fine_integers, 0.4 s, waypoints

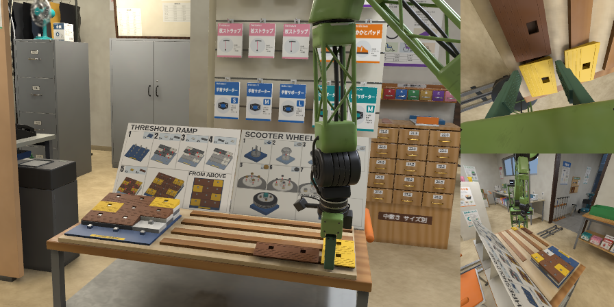R 560 13 28, 10 -19 -98, 46 -86 21, 66. Base. Camera 48 969 478, 65 -74 -19, -75 -67 3
55996,1286,2846,28454,7150,728,6565,0,0,0

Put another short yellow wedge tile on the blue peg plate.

55983,1278,2919,28538,7160,766,2564,2,7,0
